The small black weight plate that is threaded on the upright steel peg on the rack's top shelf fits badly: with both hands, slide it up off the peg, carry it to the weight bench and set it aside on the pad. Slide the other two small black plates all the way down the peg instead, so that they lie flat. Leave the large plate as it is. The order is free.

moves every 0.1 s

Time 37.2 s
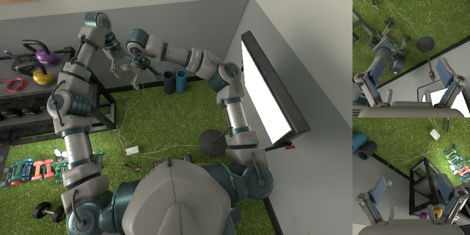C567 R454632355485598509445500416096e537596329 L429632371514599491555500584096e403600300 E488566

B509500498
B508499498
B507499498
B506499498
B505500498
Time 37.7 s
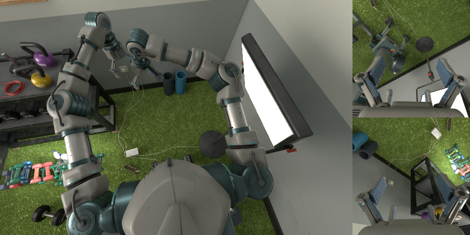C567 R454632355486599509445500416096e537596329 L429632371514598491555500584096e403600300 E488566

hold
B501500500
hold
hold
hold
hold
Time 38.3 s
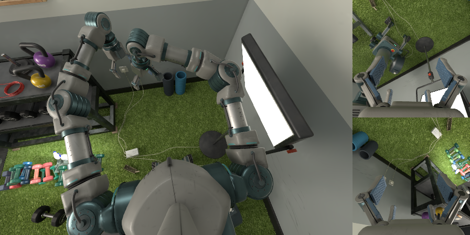C567 R454632355486599509445500416096e537596329 L429631371514599491555500584096e403600301 E488566

hold
hold
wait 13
B501499503
B504497511
B506496516
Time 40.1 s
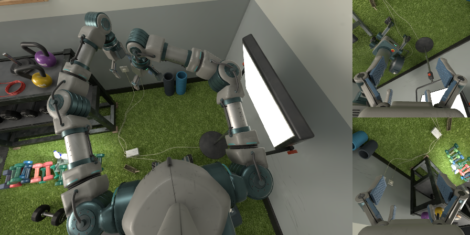C567 R454632355486598510445500416096e537596330 L429631371514599491555500584096e404600301 E488566

B505497512
B503499504
B503500499
B506500497
B508500496
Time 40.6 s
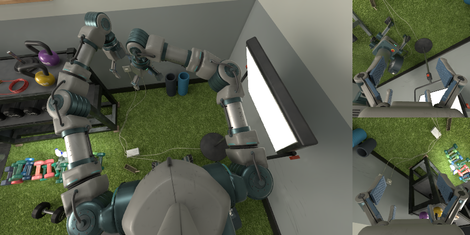C567 R454632355486598510445500416096e537596330 L429631371514599491555500584096e403600302 E488566

B508499495
B508499495
B508499496
B506499497
B503499498
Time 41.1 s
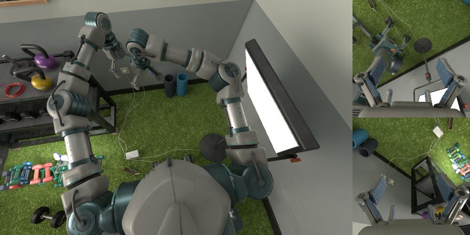C567 R454632355486599509445500416096e537596329 L429632371514598491555500584096e403600301 E488566

hold
hold
hold
hold
hold
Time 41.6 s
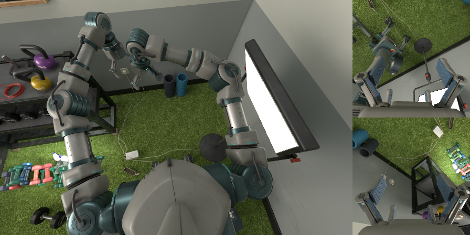C567 R454632355486598509445500416096e537596329 L429631371514599491555500584096e403600301 E488566

hold
hold
hold
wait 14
B496501501
B484503504
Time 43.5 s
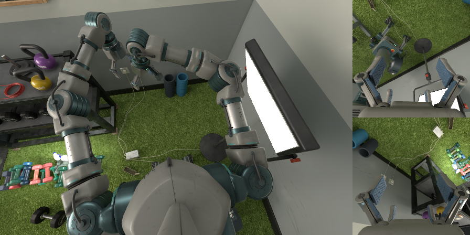C567 R454632355486599509445500416096e537596329 L429632371514598490555500584096e403600301 E488566

B468505507
B457507509
B455508510
B461507509
B475504506
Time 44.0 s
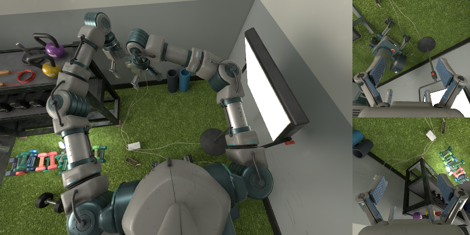C566 R454631356486598510445501416096e537596333 L429631372515599491555499584096e404600305 E488566

B491503505
B503510513
B510524528
B514538543
B516549555
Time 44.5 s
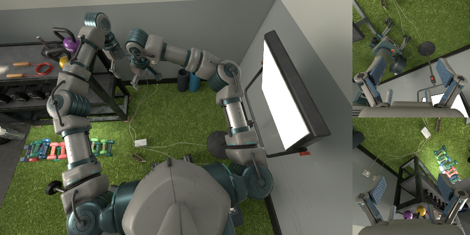C567 R450632355484598509445499416096e534596327 L426631371513599490555501584096e401600301 E488566

B517556562
B518557564
B517552561
B514543553
B511532541
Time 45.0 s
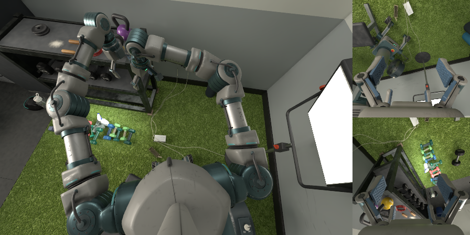C567 R455632355487599510445501417096e544596328 L431632371516598491555499584096e410600302 E488566

B507518525
hold
hold
hold
hold
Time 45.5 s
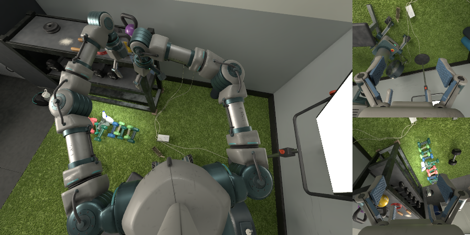C567 R456632355485598509445499417096e539597330 L431631371514599491555500583096e405600302 E488566

hold
hold
hold
hold
hold
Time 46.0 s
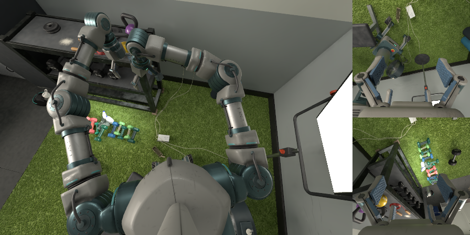C567 R454632355486599509445500416096e537596330 L429632371515598491555500584096e404600301 E488566

hold
B500500501
B501501503
B502501504
L499499498
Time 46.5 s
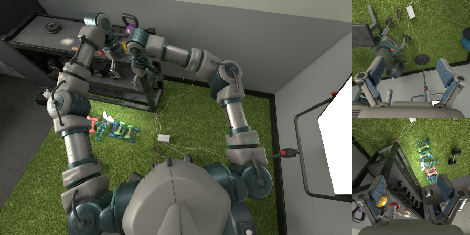C567 R454632355486598509445500416096e537596329 L429631371514599491555500584096e403600301 E488566

R500499499
B501500501
B501500502
B501500502
B501500503
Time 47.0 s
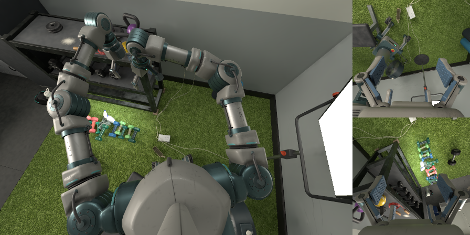C567 R454632355486598509445500416096e537596329 L429632371514599491555500584096e403600301 E488566

B502500504
B502501504
B502501504
B502501505
B503500506
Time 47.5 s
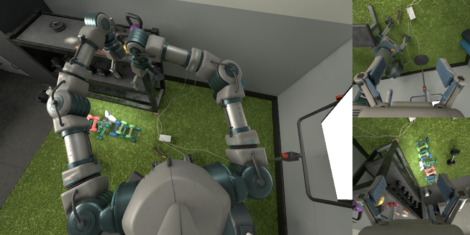C567 R454632355486598509445500416096e537596329 L429631371514599491555500584096e404600301 E488566

B503500506
B503501506
B503501507
B503501507
B504501508
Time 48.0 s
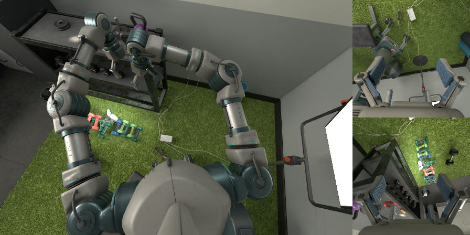C567 R454632355486599509445500416096e537596329 L429631371514599491555500584096e404600301 E488566

B504501508
B504500508
B504500508
B504501509
B504501509
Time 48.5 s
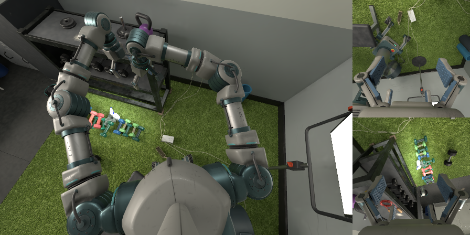C567 R453632355486598509445500416096e537596329 L429631371514599491555500584096e403600301 E488566

B504501509
B504501509
B504501509
B504501509
B504501509
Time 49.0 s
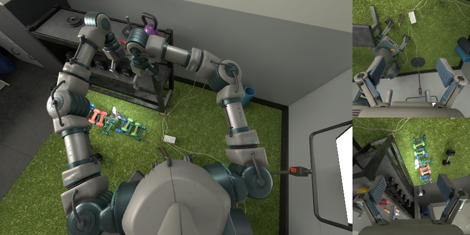C567 R454632355486599509445500416096e537596329 L429632371514599491555500584096e404600301 E488566

B499500498
hold
hold
hold
hold
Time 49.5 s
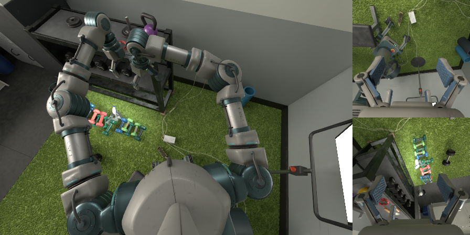C567 R454632355485598510445500416096e537596330 L429631371514599491555500584096e403600301 E488566

hold
hold
hold
hold
hold
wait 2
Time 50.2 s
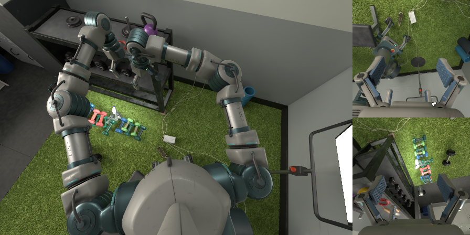C567 R454632355486599509445500416096e537596329 L429632371514599491555500584096e403600301 E488566

hold
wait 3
B498500497
B497499493
B496499491
B497499493
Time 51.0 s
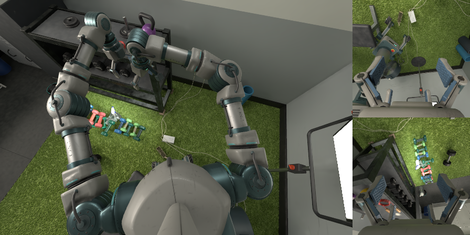C567 R454632355486599509445500416096e537596330 L429632371515598491555500584096e404600301 E488566

B503500501
B512497501
B518493494
B518492491
B511496495
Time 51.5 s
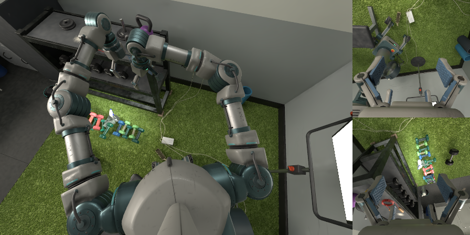C567 R454632355486599509445500417096e538597329 L430632371515598490555500584096e405600301 E488566

L504496496 B504499500
B501500504
B502501507
B503502510
B503502512
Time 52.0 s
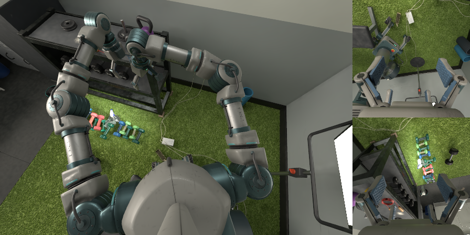C567 R453632355485598510445500416096e535597331 L429631371514599491555500584096e402600301 E488566

B504501514
B505501516
B505501517
B505501516
B506501516
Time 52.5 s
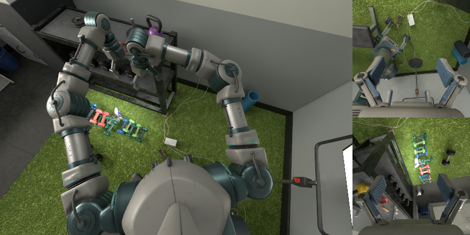C567 R454632355486599509445500416096e536596330 L429631371514599491555500584096e403600301 E488566

B505501516
B504501514
B504501512
B503501509
B502501506
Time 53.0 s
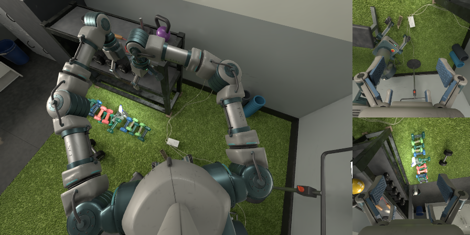C567 R454632355486599509445500416096e536596330 L429631371515599491555500584096e403600301 E488566

B501501504
hold
hold
hold
hold
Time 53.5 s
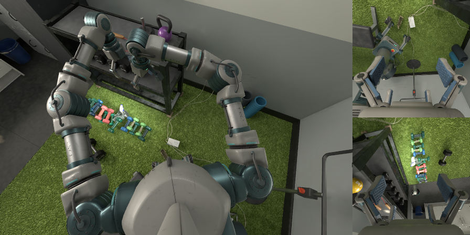C567 R454632355486598509445500416096e537596329 L429631371514599491555500584096e403600301 E488566

hold
hold
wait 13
B498501505
B496503512
B496504513
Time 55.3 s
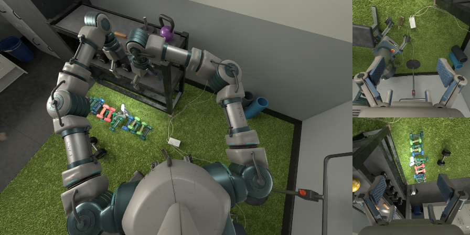C567 R453632355485598509445500416096e537596329 L429631371514599490555500584096e403600301 E488566

B498502510
B500500516
B501498530
B501497540
B500498537
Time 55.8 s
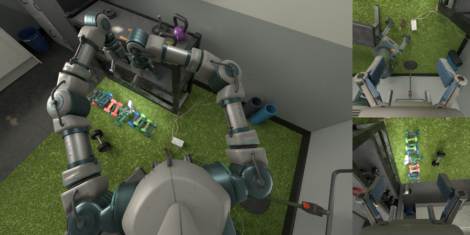C567 R454632355486599509445500416096e538596328 L429632371514599491555500584096e404600302 E488566

B500499523
B499496513
B497487520
B494474536
B492463551
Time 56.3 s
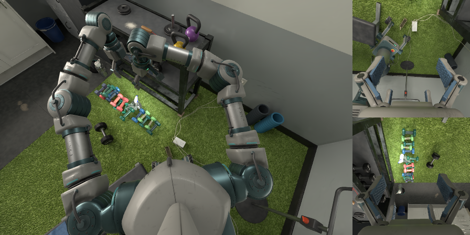C567 R456632355486599509445500416096e542597329 L431632371515598490555500584096e407600303 E488566

B491457559
B491456561
B492461556
B493470545
B495482529
